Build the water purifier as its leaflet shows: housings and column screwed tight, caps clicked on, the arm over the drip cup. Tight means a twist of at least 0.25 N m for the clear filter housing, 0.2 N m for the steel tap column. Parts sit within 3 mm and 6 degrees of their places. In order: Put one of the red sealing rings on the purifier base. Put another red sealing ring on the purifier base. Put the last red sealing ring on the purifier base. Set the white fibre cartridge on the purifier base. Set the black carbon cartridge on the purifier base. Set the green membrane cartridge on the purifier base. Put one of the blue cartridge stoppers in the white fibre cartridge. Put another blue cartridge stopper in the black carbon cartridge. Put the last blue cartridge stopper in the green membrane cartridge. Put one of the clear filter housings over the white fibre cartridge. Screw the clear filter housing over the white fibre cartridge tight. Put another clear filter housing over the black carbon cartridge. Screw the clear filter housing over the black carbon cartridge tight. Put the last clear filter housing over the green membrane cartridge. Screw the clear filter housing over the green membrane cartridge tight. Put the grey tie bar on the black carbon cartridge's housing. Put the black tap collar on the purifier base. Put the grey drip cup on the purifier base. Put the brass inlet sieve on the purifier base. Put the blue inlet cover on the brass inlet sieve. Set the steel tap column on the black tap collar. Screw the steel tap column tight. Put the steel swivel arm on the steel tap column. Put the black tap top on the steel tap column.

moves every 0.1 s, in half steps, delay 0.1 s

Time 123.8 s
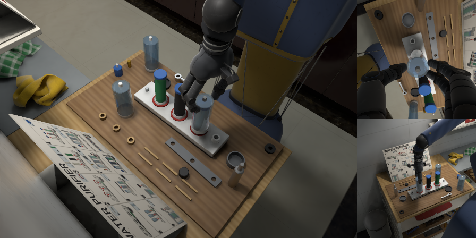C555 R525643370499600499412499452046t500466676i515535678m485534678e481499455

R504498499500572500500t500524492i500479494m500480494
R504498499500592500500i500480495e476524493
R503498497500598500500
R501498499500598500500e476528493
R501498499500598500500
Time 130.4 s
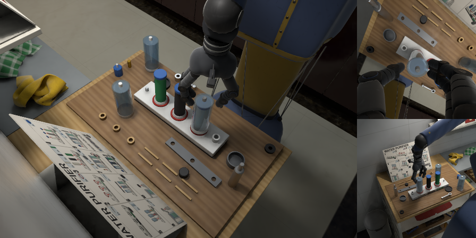C555 R525643369499600500400499502057t500459677i515539678m485539678e478503454

R504502504500410500500t500506500i500495500m500495500
R504502501500444500500t500506500i500499500m500499500
R503500500500480500500t500506500
Rt500505498i500495499m500495499e500500500
R503498500t500514495i500488497m500488497
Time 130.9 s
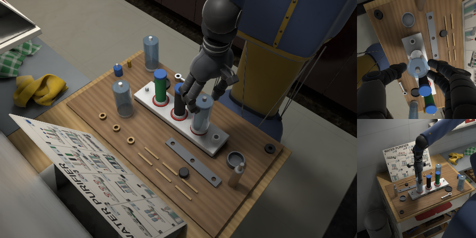C555 R525644370499600500413499451048t500466677i515537678m485536678e480500454

Rt500523492i500481495m500481495
R503498500500508500500t500524492i500480495m500480495
R503498500500542500500t500524492i500480495m500480495
R504498499500578500500
R503498497500594500500e479524493
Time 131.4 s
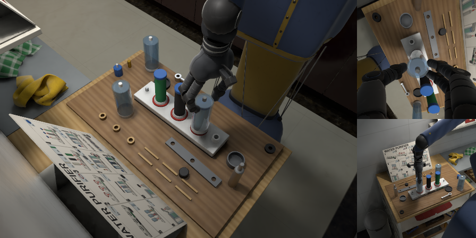C555 R525644369499600500404499471045t500467676i515535678m485535678e478503454

R501498499500598500500
R501498499500598500500
R501498499500598500500e476526493
R500498500500598500500
R500498500501598501500
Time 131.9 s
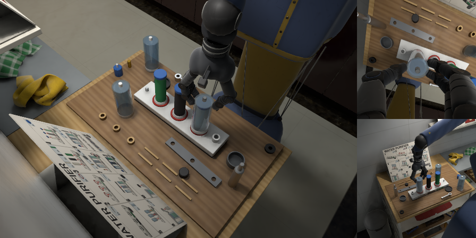C555 R525644369499600500419499559045t500466676i515534678m485534678e472509452

R499498499501596501500e479528493
R499498501500596500500
R499498501500598500500e477526498
R499498501501598501500
R499498504501598501500
